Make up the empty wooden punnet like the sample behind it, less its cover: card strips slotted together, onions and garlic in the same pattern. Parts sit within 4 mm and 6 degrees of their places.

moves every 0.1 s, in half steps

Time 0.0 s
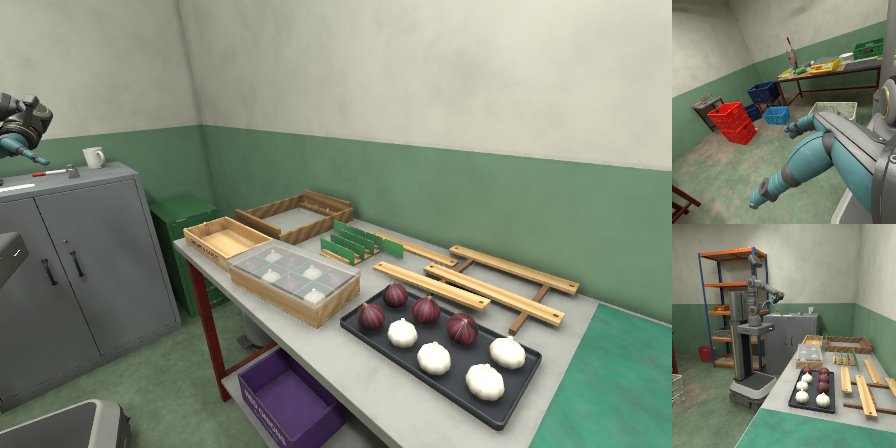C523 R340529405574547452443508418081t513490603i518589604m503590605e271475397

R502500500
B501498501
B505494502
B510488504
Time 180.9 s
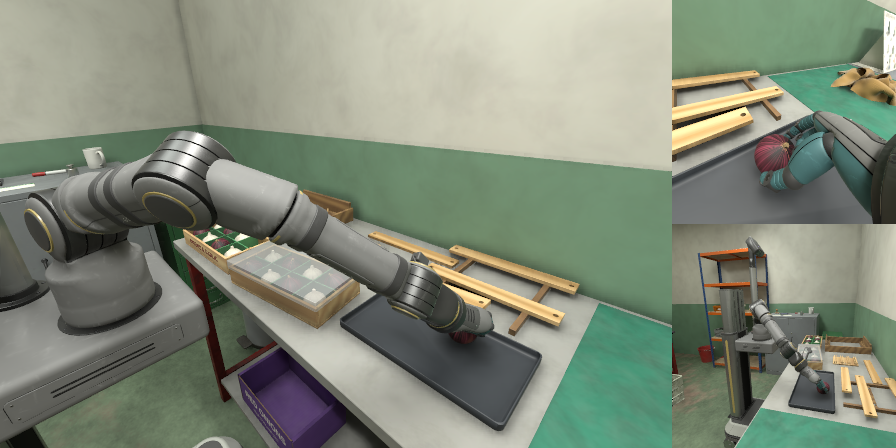C523 R554602364507580559597508476032t513509604i513572605m505537558e459522335

R493458503500490500500m500500497
R485454506500480500500
R474462508500468500500
R468472511500462500500m500500498
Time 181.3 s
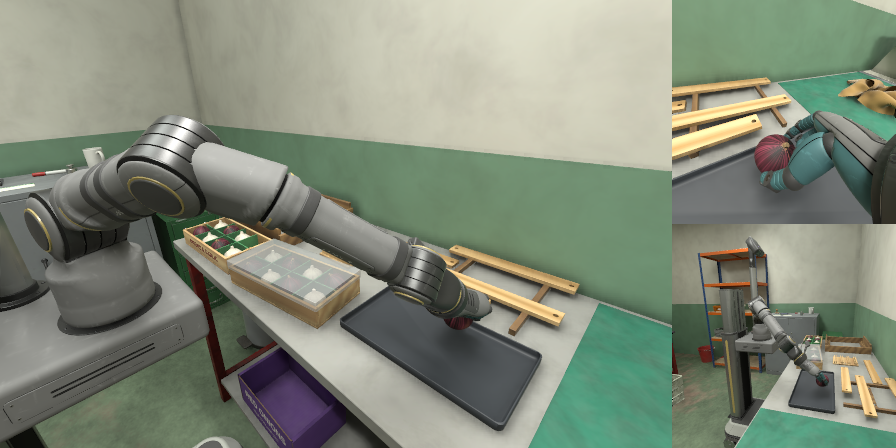C523 R550595365500580559599508489032t513509604i513572605m505537556e457518334

R464482510500456500500
R464488512500454500500
R464492512500454500500m500501498
R464494512500454502500
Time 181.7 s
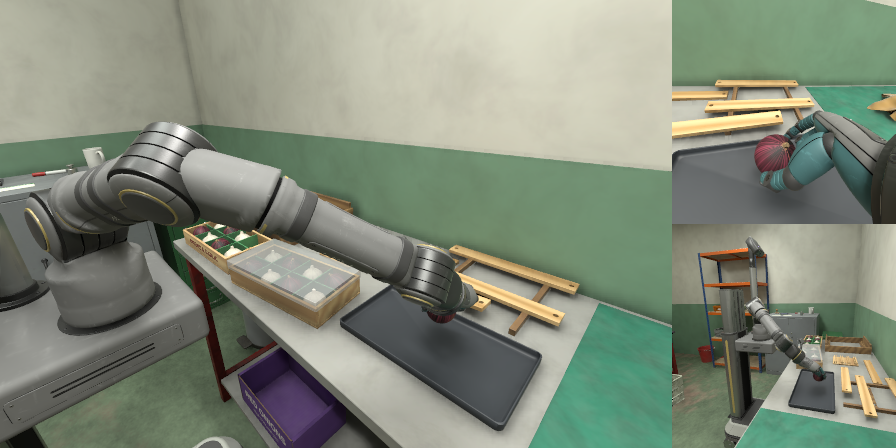C523 R543593367483581557598508517033t513509604i513572605m505538553e456520331

R464494512500454500500
R461496514500454500500
R461498514500456500500
R461496514500456502500
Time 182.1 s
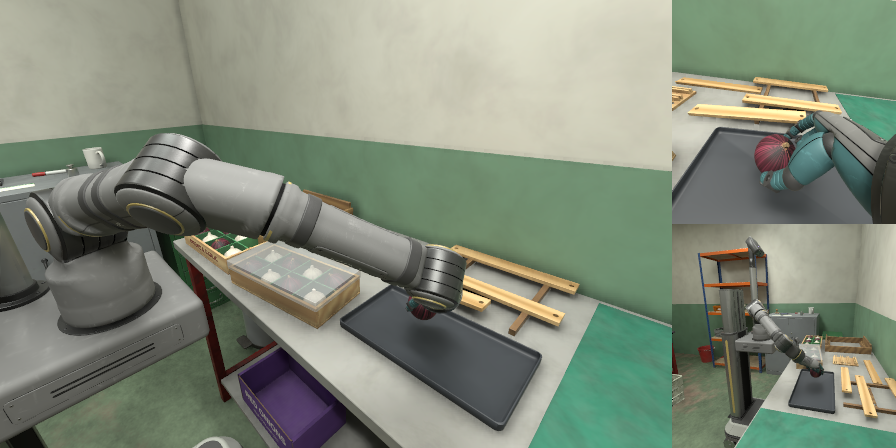C523 R536593369468581550589508544033t513509604i513572605m505538553e457522331

R463496514500454502500
R463496516500454500500
R463498516500454500500
R461498514500454500500
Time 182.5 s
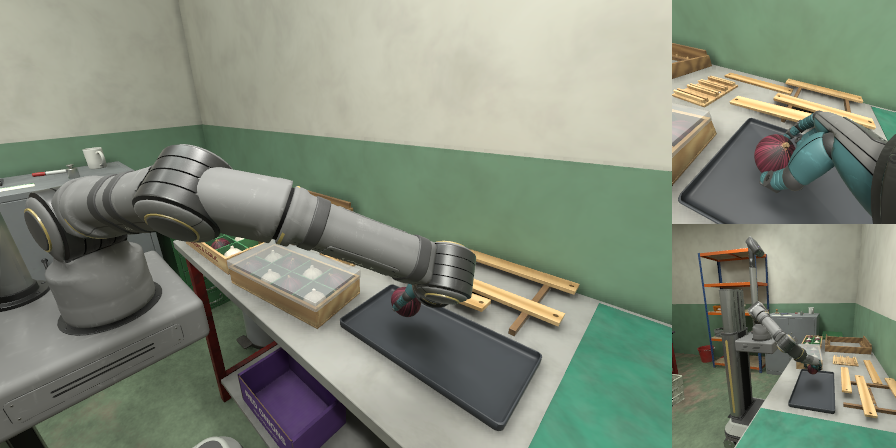C523 R530592371457581540576508565033t513509604i513572605m505538553e459526333

R461498516500454500500
R461498516500454500500
R461500516500456502500
R461502514500456502500
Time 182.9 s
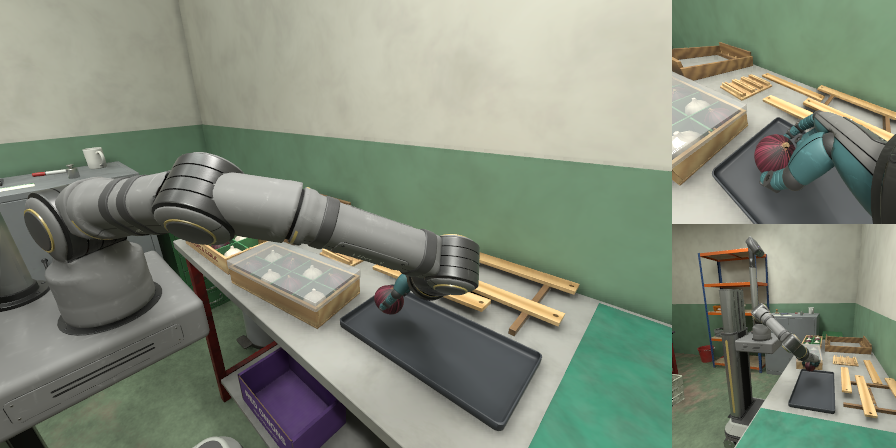C523 R522592373447581526554508584033t513509604i513572605m505538553e461528336

R463506514500458502500
R467508513500460500500
R472510512500466500500
R476514510500474500500
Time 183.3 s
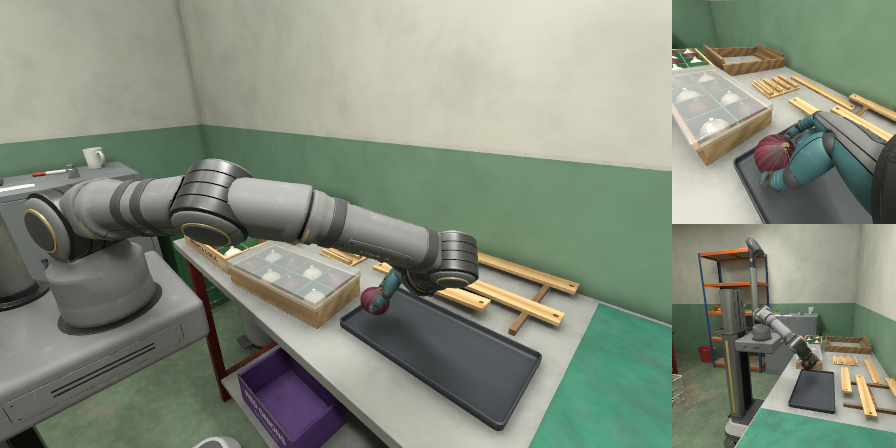C523 R515594375442580511530508595033t513509604i513572605m505538553e463531340

R483518507500482500500
R491520505500490500500
R496514501
hold
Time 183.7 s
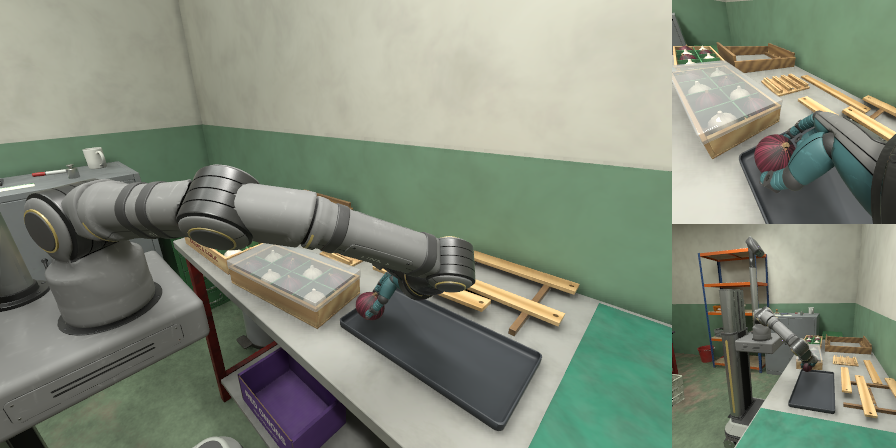C523 R514597375441580508524508597033t513509604i513572605m505538553e464533342

hold
hold
R502504502502500502500t501512499i501488499
R502510502503500505500t500510499i500490499
R502518502505500507500t501509500i500491500
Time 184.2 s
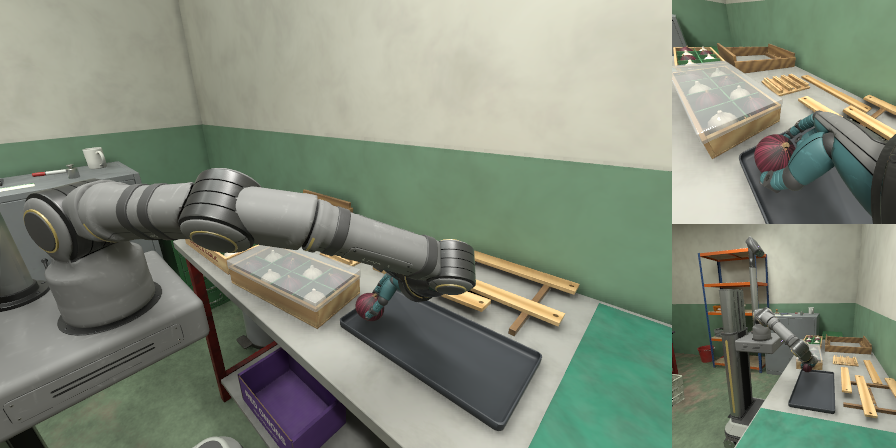C523 R514598376440580508524507597033t513509604i513572605m505538553e464535342

R500522500503500507500t500508500i500492500
R500524500t501507500i501493500
R500522500
R500518500t500506500i500494500m500500501
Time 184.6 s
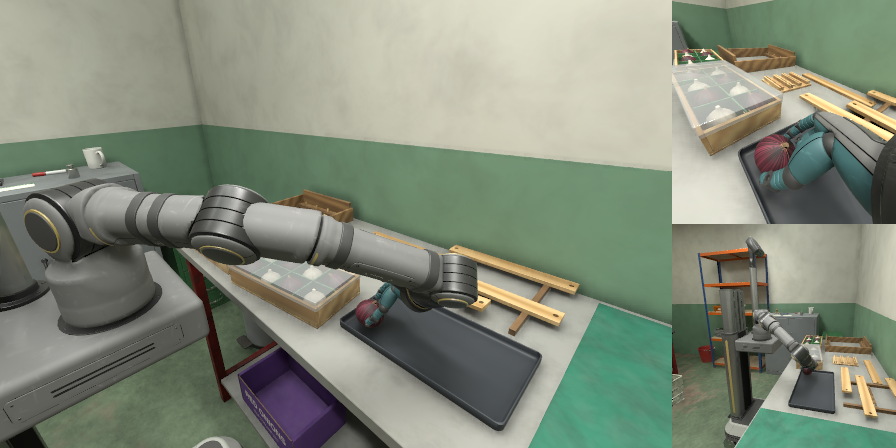C523 R514602376438578510523507597034t513509605i513572605m505538553e465540344

R500512500
hold
Rt500505500i500496500
Rt500502500i500499500
Rt500499500i500501500
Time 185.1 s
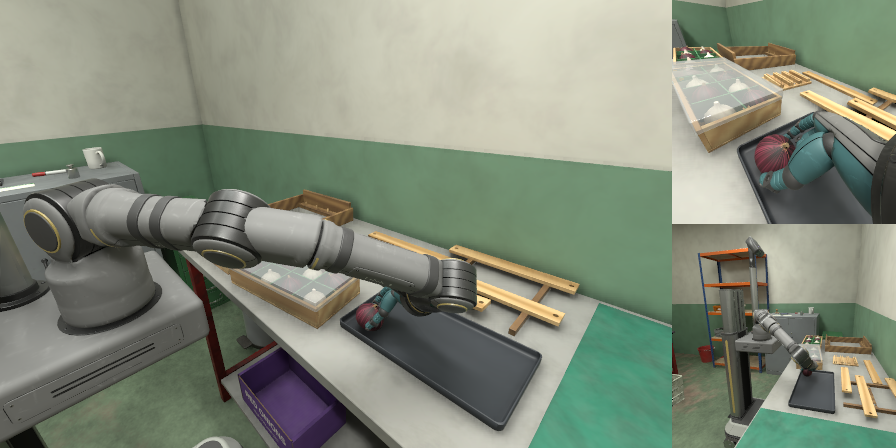C523 R514604375438578510524507597034t513508605i512573605m505538554e465541345

Rt500499500i500501500
Rt500498500i500502500
Rt500497500i500502500
Rt500494500i500505500m500500501
Rt500494500i500504500m500499504
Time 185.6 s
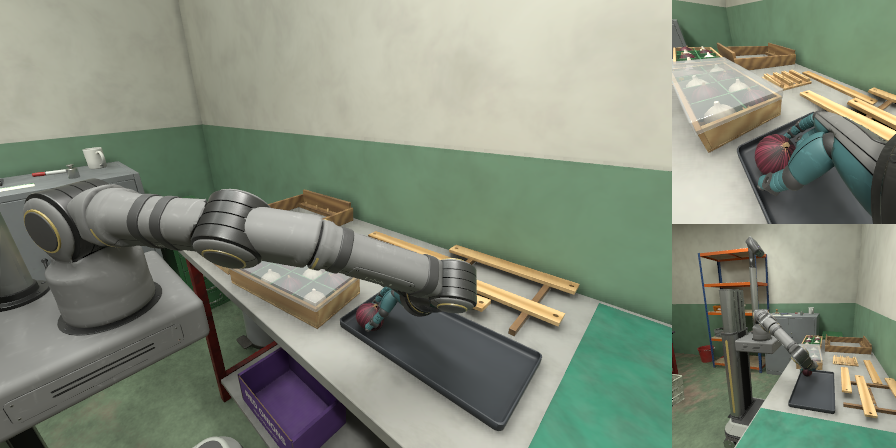C523 R514604375438578510524507597040t512504605i512576605m505538554e465541345

Rm500499506
Rm500499506
Rm500500504
Rm500500503
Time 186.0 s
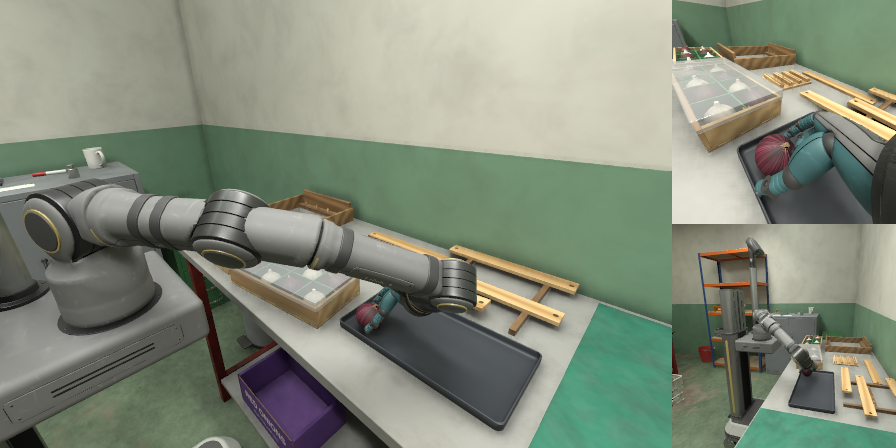C523 R514604375438578510524507597045t512500605i512579605m505537561e465541345

R502498500
R508492499
R512482498
R514466498500502500500
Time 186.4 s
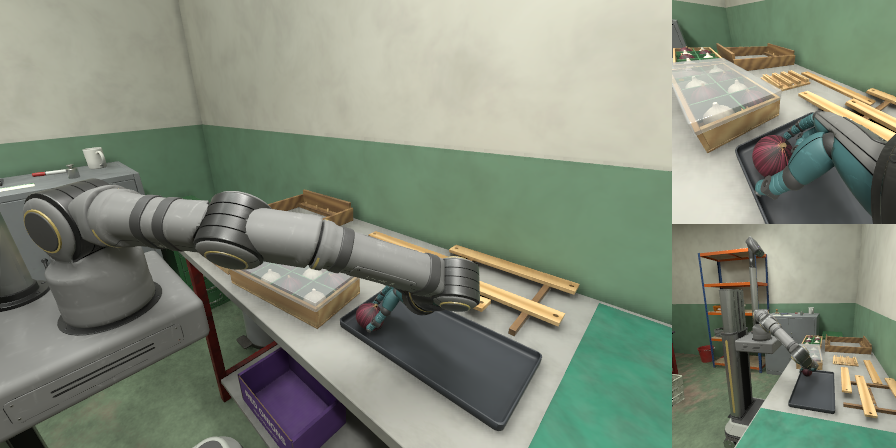C523 R515602375438578510524507597045t512500605i512579605m505537562e466543346

R512454500498508500500
R506452499496516501500
R502460498492524501500
R498470498488532500500
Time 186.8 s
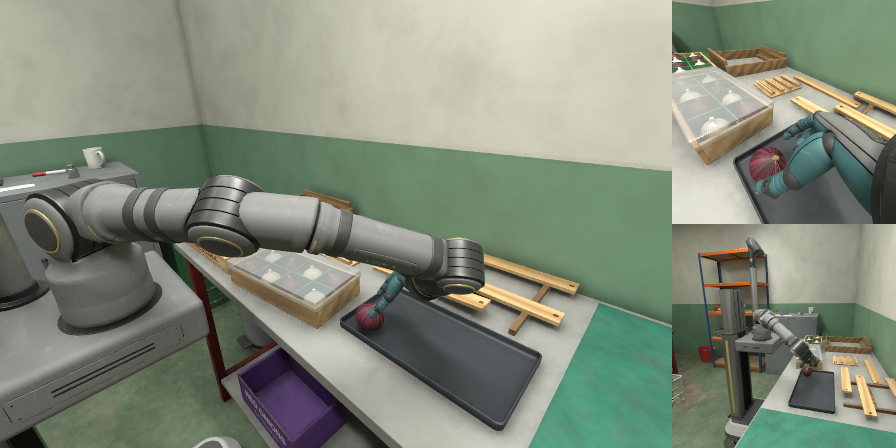C523 R517595375439578513531509594045t512500605i512579605m505537562e464535343

R496478499486536500500e469424452
R496484499486540500500
R496490499486542500500
R498494500486542500500
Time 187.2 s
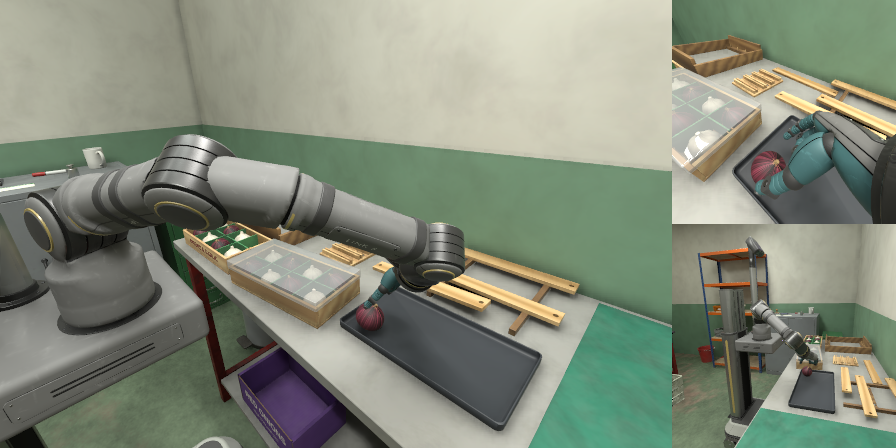C523 R516592375442579519550516585045t512500605i512579605m505537562e459522335

R498496500486542500500
R496498499486542500500
R496498499486542500500
R496498497486542500500
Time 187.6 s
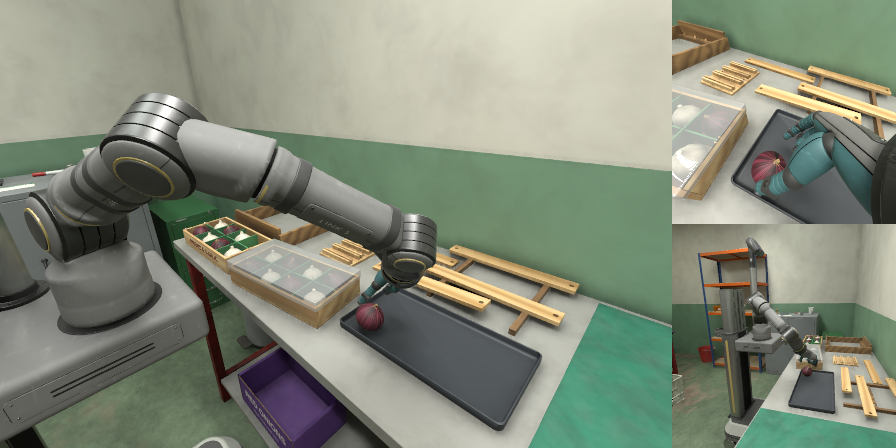C523 R516591375449582527573524564045t512500605i512579605m505537562e453512334

R496498499484540499500
R496498499484542499500
R498498500484542499500
R498498500486542500500
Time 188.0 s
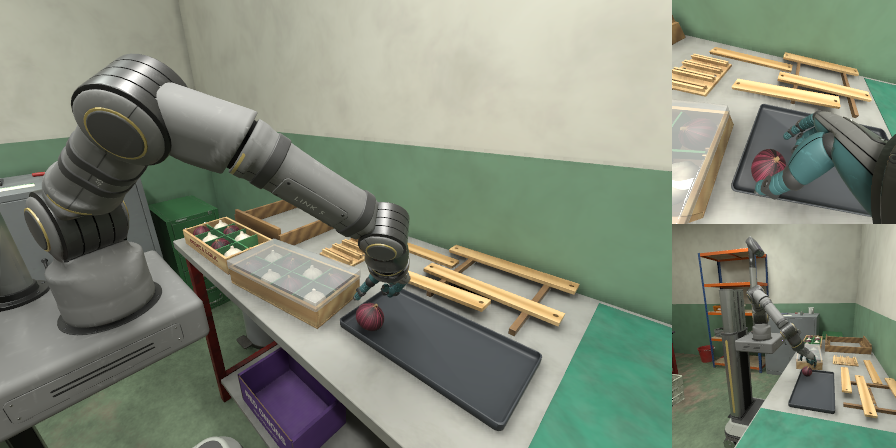C523 R515591375456584531585529544045t512500605i512579605m505537562e449503336

R498498502486540500500
R496500501486540500500
R495500503484540499500
R496500501484542499500
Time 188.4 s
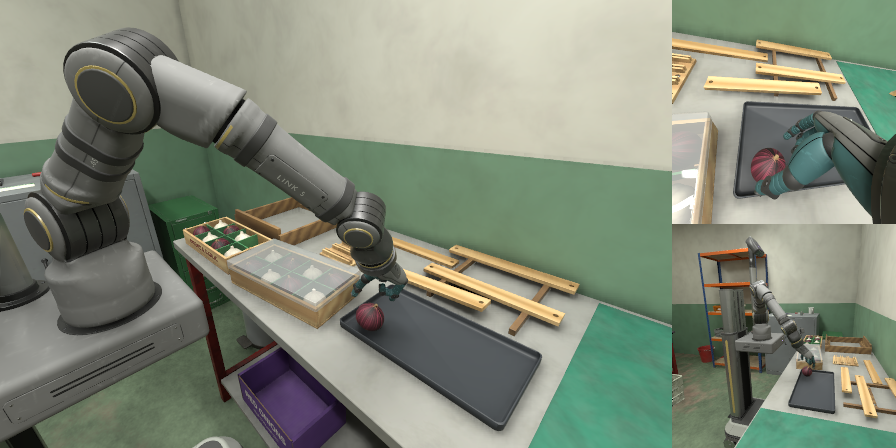C523 R515591375464587533593531518045t512500605i512579605m505537562e445495343

R496498501484542499500
R498498502486542500500
R498498502486540500500
R498498502484540499500
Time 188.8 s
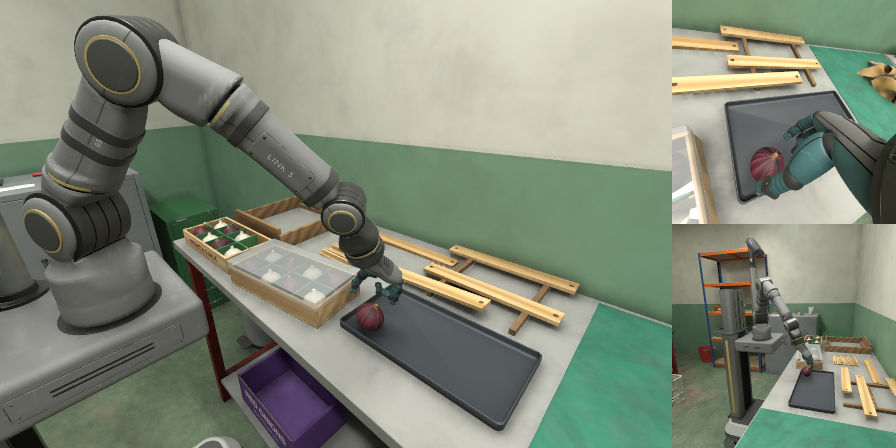C523 R514591375474591533594532487045t512500605i512579605m505537562e442490353

R496498501484540499500
R497498504484542499500
R495500503486542500500
R497498504486542500500
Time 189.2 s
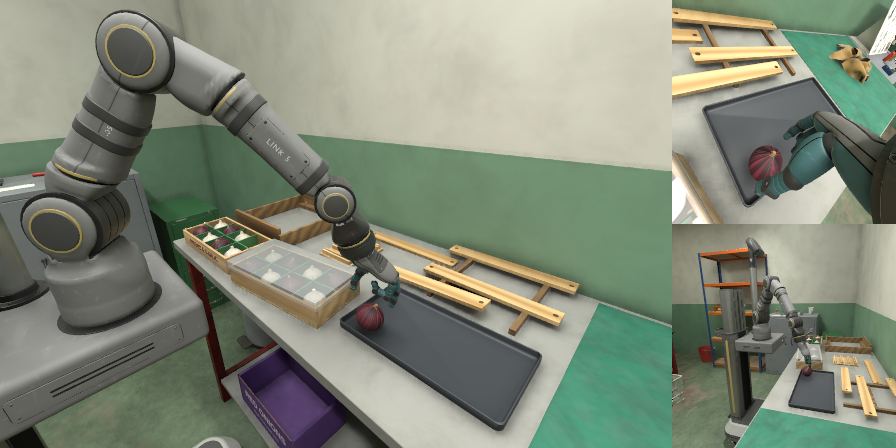C523 R514591375482594530587529461045t512500605i512579605m505537562e440488366

R498498502486542500500
R498498502484542499500
R498498502484540499500
R499500504490528500500
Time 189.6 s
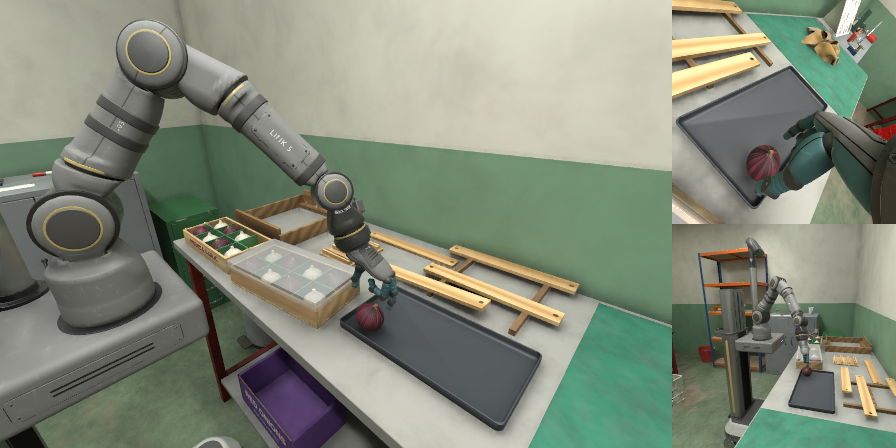C523 R514591375489596526576525440045t512500605i512579605m505537562e438489379

R500500502
hold
hold
hold
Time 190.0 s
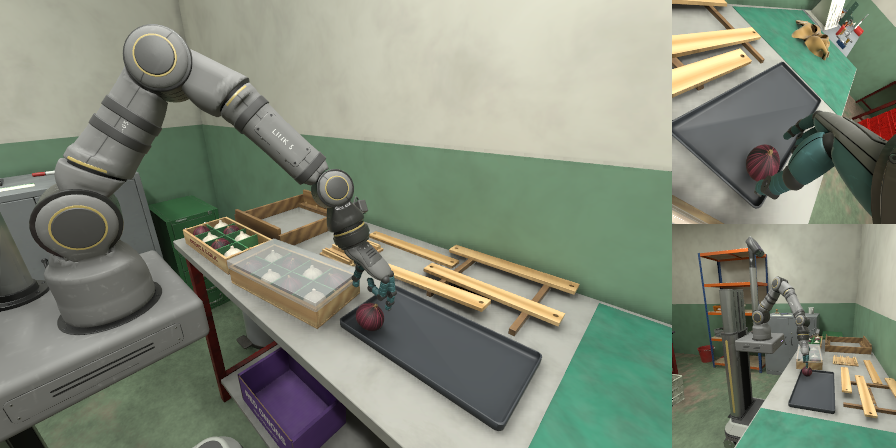C523 R514591375491597523570523432045t512500605i512579605m505537562e437489381

R500500500494514499500
R500500500488528500500
R498500502484538501500
R498500502484542501500
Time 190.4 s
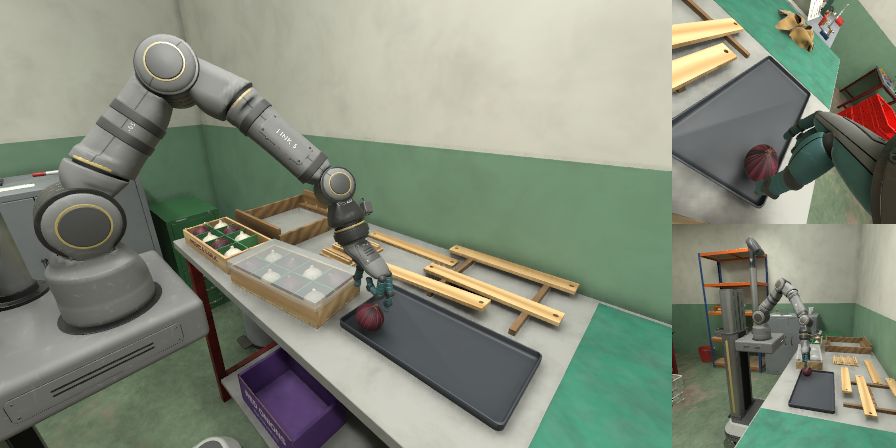C523 R514591375494598518558518420045t512500605i512579605m505537562e437492387

R498498502484542499500
R497500504486542498500
R497502504486542500500e507530534
R497502504486542500500
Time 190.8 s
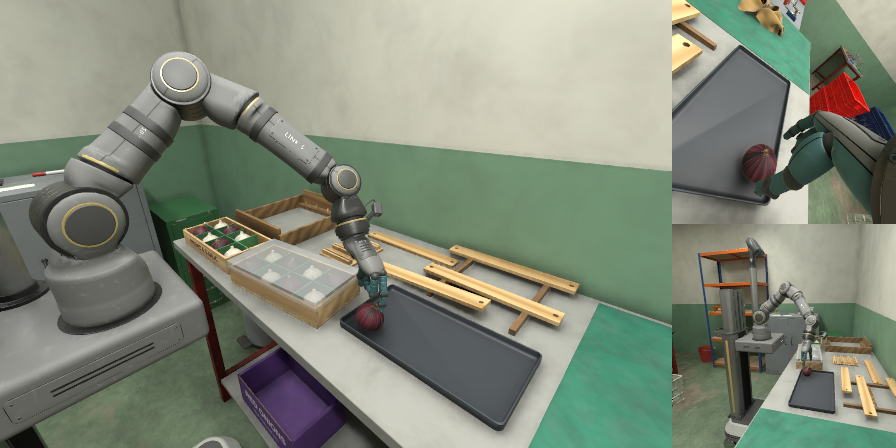C523 R513591375498599511538511408045t512500605i512579605m505537562e437497395

R498504502486538500500
R498504502486534500500
R500506502488530500500
R500508502492524501500
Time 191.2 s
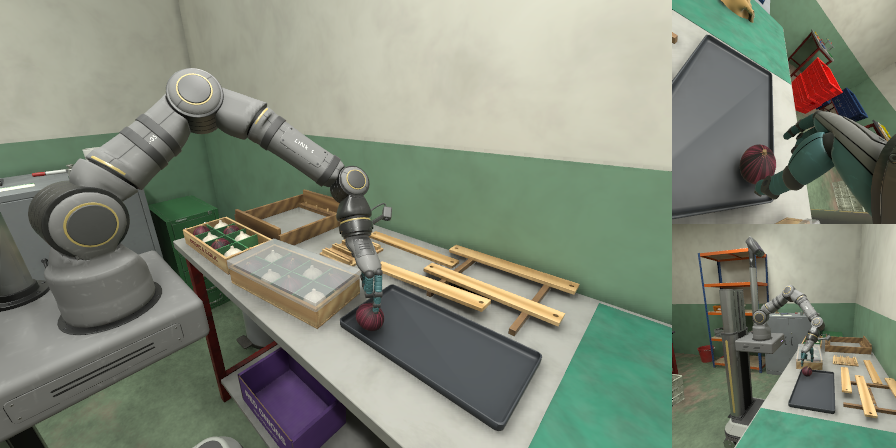C523 R513592375500600502514502401045t512500605i512579605m505537562e439503399

R500510500494516501500
R500510498496510501500
R500506500498506500500
hold
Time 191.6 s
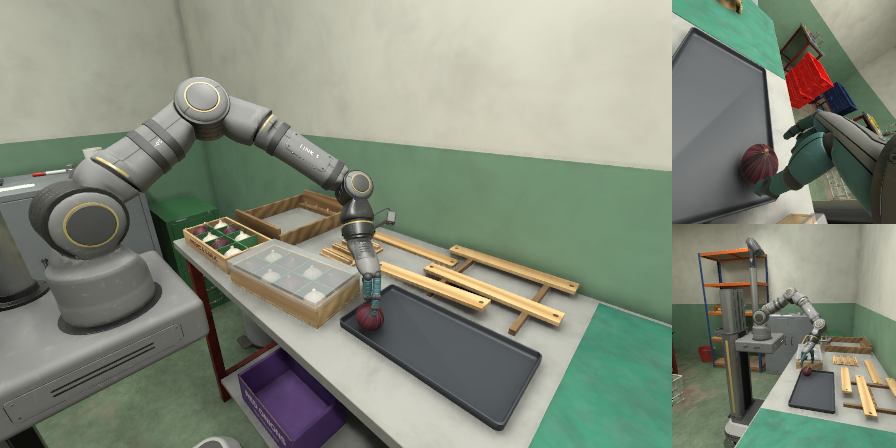C523 R513594375500600499507499400045t512500605i512579605m505537562e441506401

hold
hold
R502514500t500501500i500499500
R502528500t500503500i500496500
R500538500t500501500i500499500
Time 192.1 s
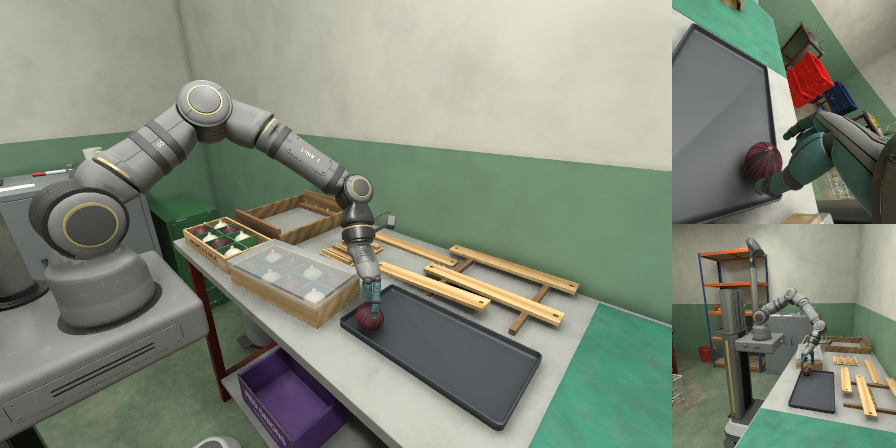C523 R513597375500600499507499400042t512501605i512576605m505537562e442507401

R500538500t500503500i500496500
R500532500t500499500i500501500
R500524500t500499500
Rt500499500
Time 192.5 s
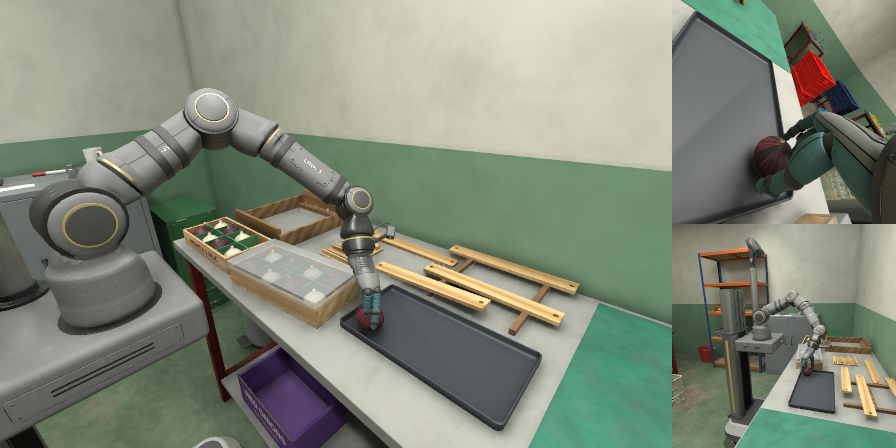C523 R513602376500600499507499400043t512501605i512577605m505537562e443511402

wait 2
Rt500501500i500497500
Rt500503500i500495500
hold
Rt500503500i500495500
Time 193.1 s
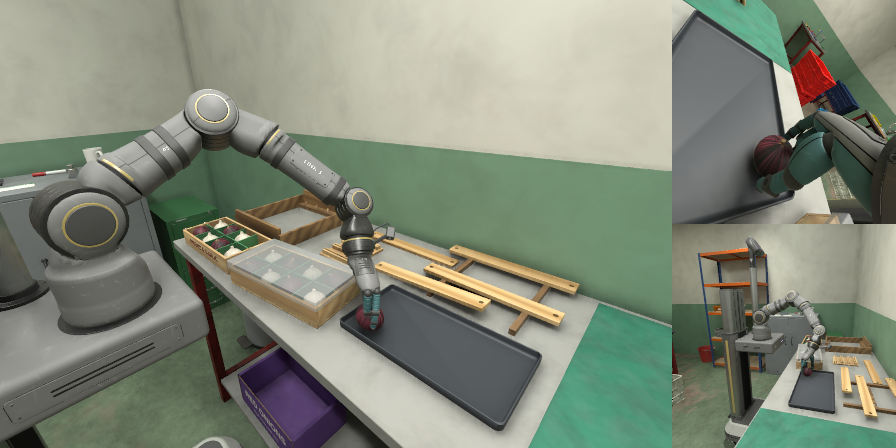C523 R513602376500600499507499400039t512503605i512573605m505537562e443511402

Rt500503500i500495500
Rt500503500i500495500
Rt500499500i500499500
Rt501503500i501495500
Rt500509500i501490499m500500497
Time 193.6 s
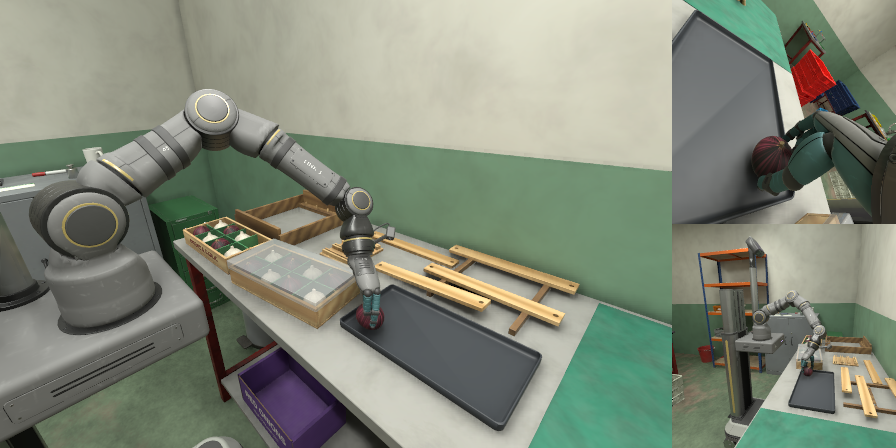C523 R513602376500600499507499400035t513505605i513568605m505537562e443511402

Rt501514499i502487498
R500498500i501488499
R500486500t501516499i501487499m500500497
R500470500i501486498
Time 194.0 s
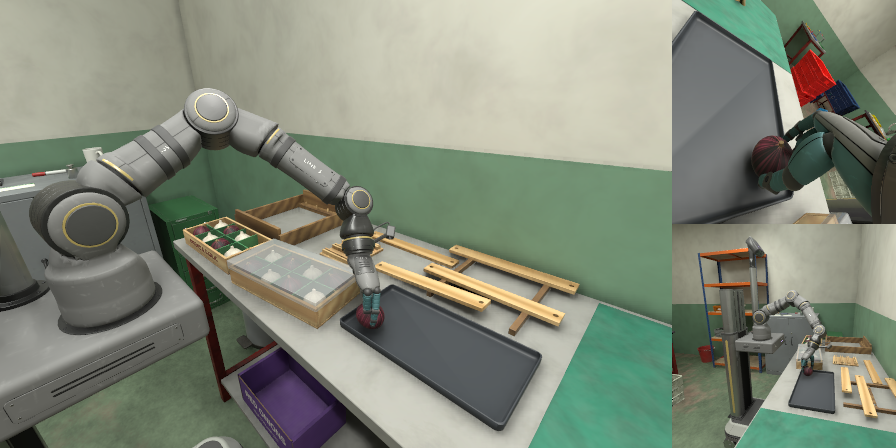C523 R513601376500600499507499400033t513507605i513568605m505537558e443511402

R500448500t500514499m500500497
R497430504500498500500m500500497
R486416524500490500500
R472414548500480500500
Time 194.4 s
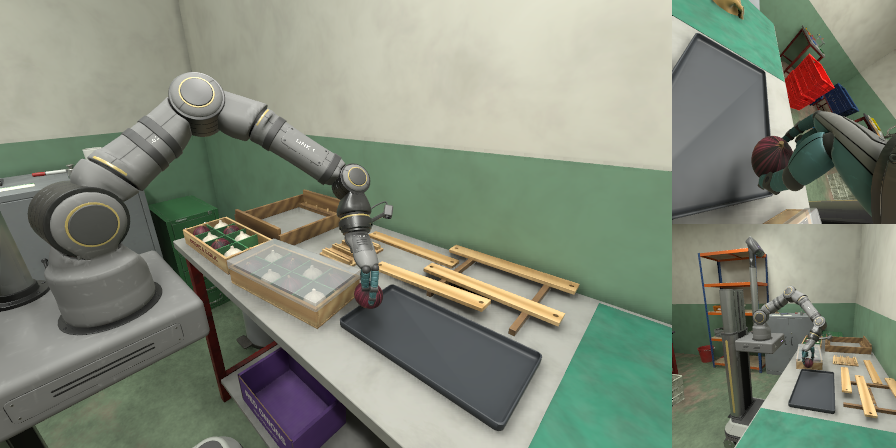C523 R511589378500600499511499401033t512506605i513567605m505537555e439504401

R456430572500468502500t501515499m500500498
R443454586500462502500
R436476593500458500500
R434490595500458500500
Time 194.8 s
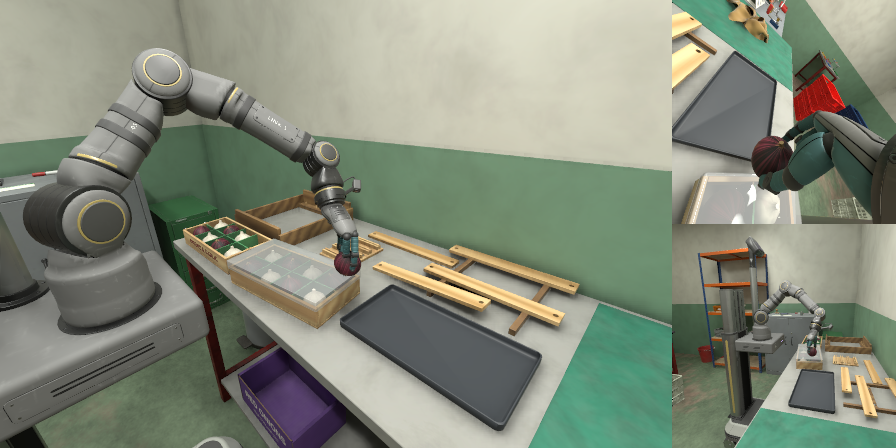C523 R501581393501600499534499406033t512506605i513567605m505537553e426495401

R432496594500456500500
R432498594500456500500
R428498592500456500500
R427500589500458502500
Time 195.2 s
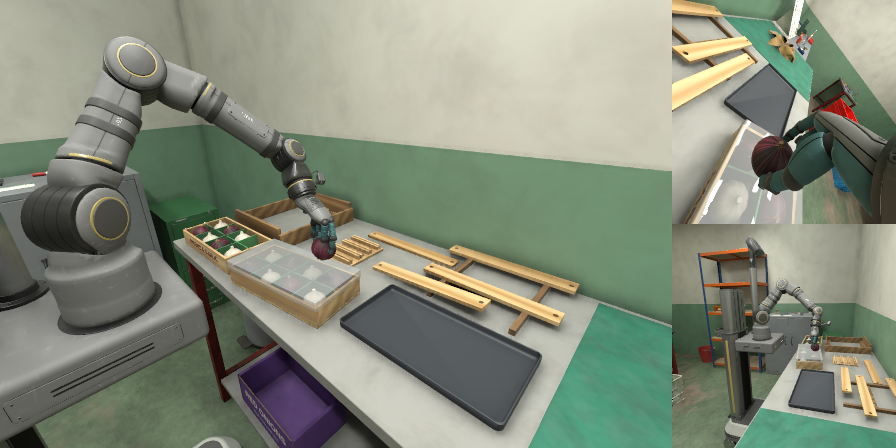C523 R489580410501600499558499419033t512506605i513567605m505537553e414490401

R425500589500458502500
R425498589500458500500
R421498586502456500500
R421498584502456500500
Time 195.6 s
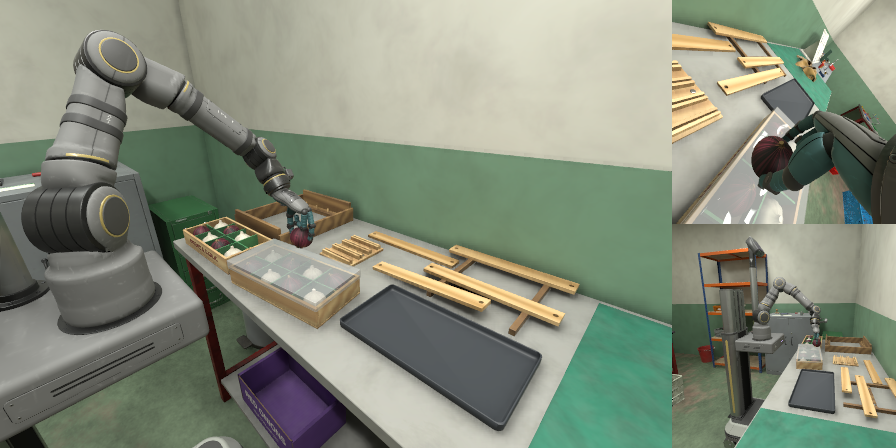C523 R477580424501600499576499434033t512506605i513567605m505537553e406487399

R420500582500456502500
R418498580500458500500
R416498580500458500500
R414498577502458500500
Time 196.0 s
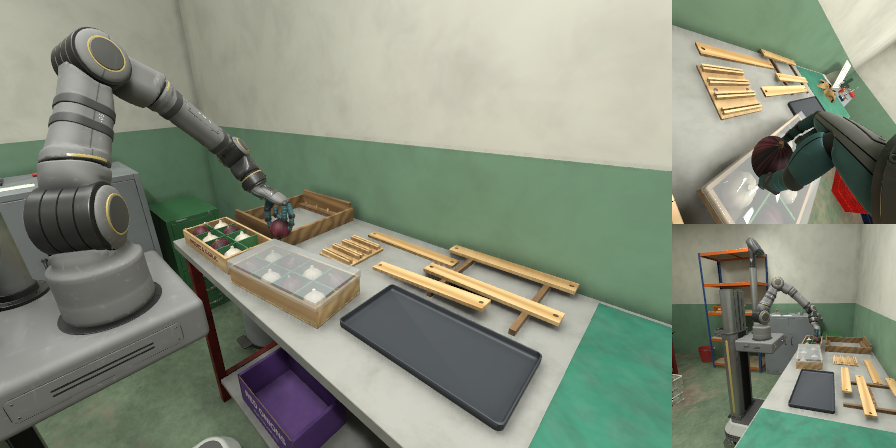C523 R460580441501600500592499460033t512506605i513567605m505537553e400486397

R415502575500456502500
R415504573500456500500
R420510566500460500500
R428516559502464500500
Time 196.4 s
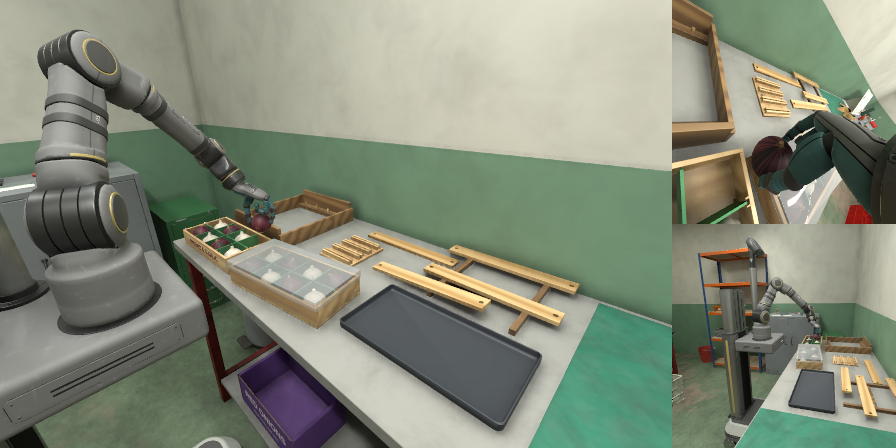C523 R444581454501600500599499486033t512506605i513567605m505537553e395486397

R442524545502472502500t502515499m500501499
R456532533502478502500
R475532518500488500500
R490526509500494500500
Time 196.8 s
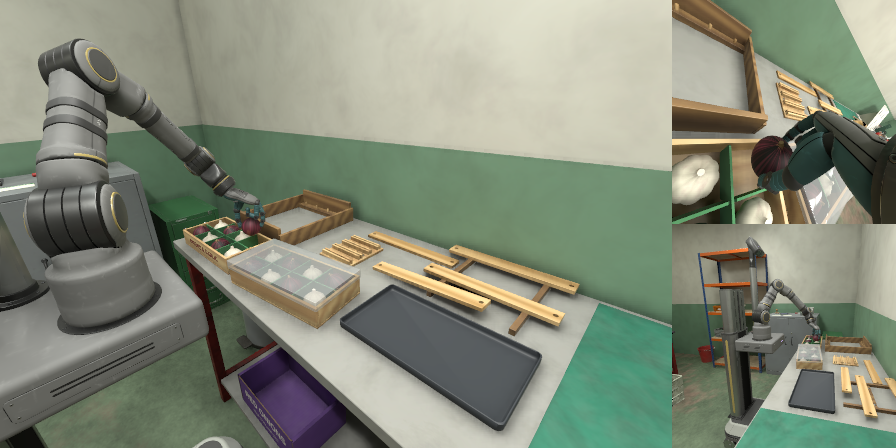C523 R437587460501600500600499498034t513506605i513567605m505538552e392489400

R500514502
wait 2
R502500498
hold
R502500498t501513499i501488498
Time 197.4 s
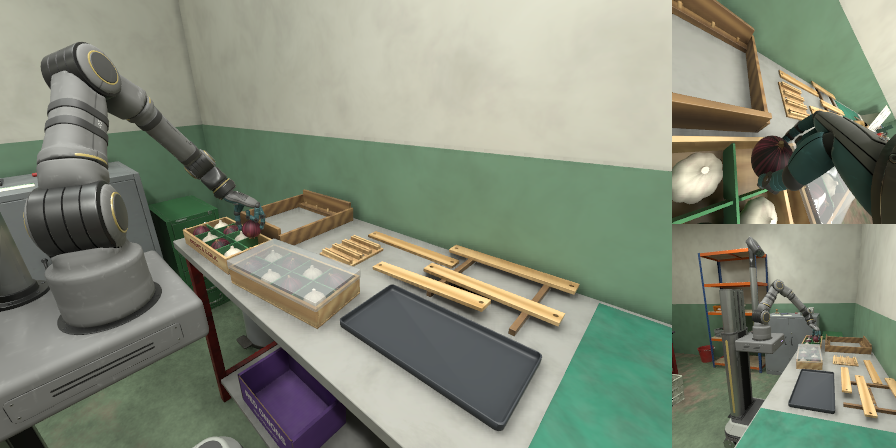C523 R437589460501600500600499498034t514506605i513567605m505538552e391490401

R503504496501500504500t500510500i500490499
R505510497501500506500t500509500i500492500
R505518497501500508500t500507500i500493500
R505526497501500508500t500506500i500494500m500500501
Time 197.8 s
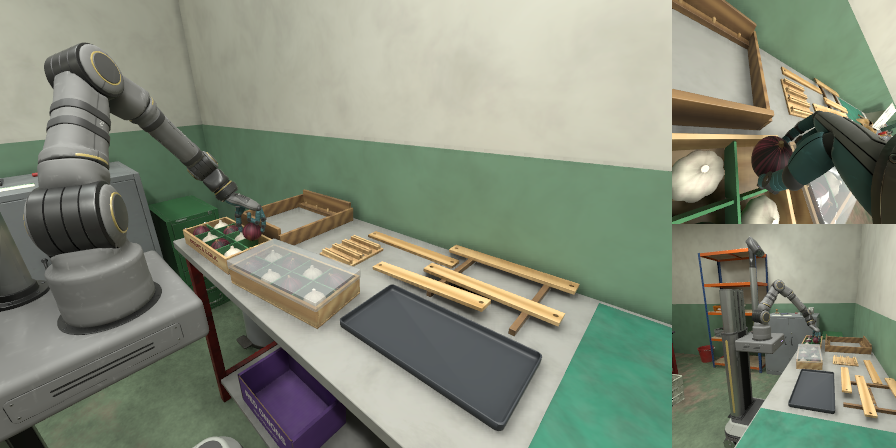C523 R437591460497600501600503498034t513506605i512568606m505538552e392490402

R503532496i501494499m500500502
R502536498499500504500t500505500
R502534498i501495500m500499502
R502532500
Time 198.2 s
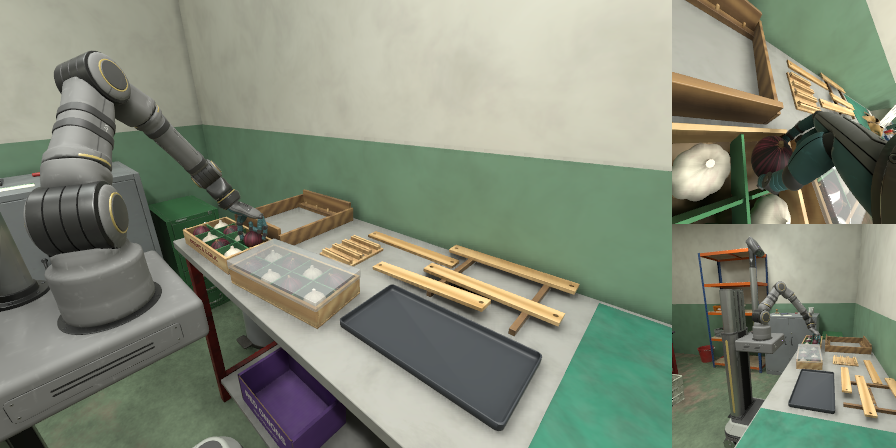C523 R437597460495600500600505498035t513506605i513568605m505537555e393493405

R502526498t500505500m500500502
R502522498
R502516500m500500501
R502512500
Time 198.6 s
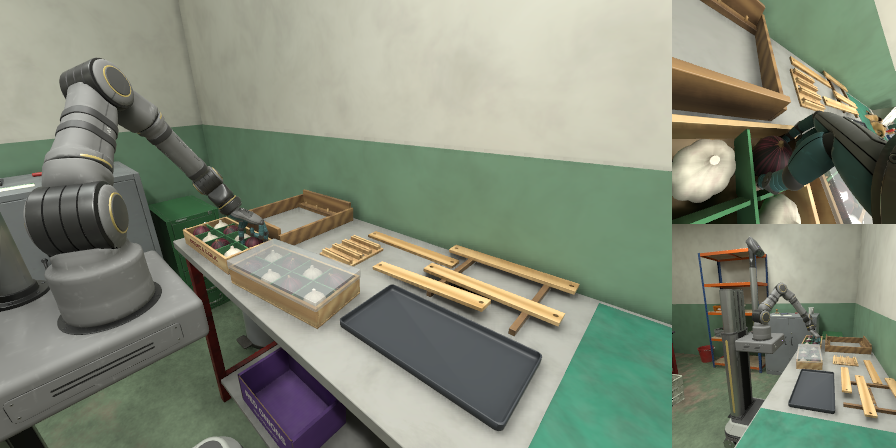C523 R437601460495600500600505498035t513506605i513568606m505537556e392495408

hold
R500502498t499503500i500496500
Rt500501500i500499500
Rt500499500i500501500
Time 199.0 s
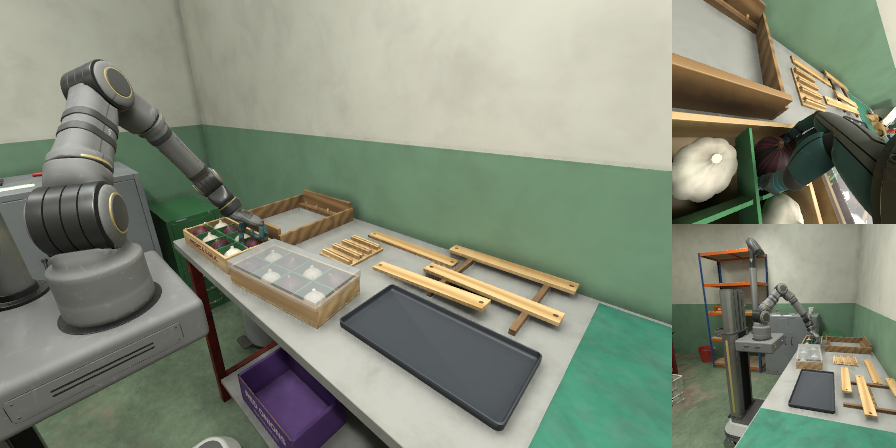C523 R437602459495600500600505498035t513505605i512569606m505537556e392496408

Rt500499500i500501500
Rt500498500i500502500
Ri500502500
hold
